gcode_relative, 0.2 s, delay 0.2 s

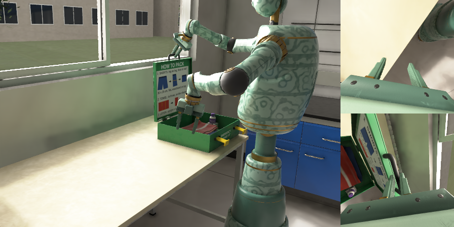R 575 -369 490, 55 -21 -81, 76 -28 59, 14. L 347 290 241, 18 0 -98, -98 0 -18, 60. Base. Camera 69 1623 684, 24 -93 -27, -96 -26 3

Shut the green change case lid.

T1 G91 G1 X-14.5 Y5.4 Z-0.2 A-0.7 B-1.4 C-0.1 S13.1
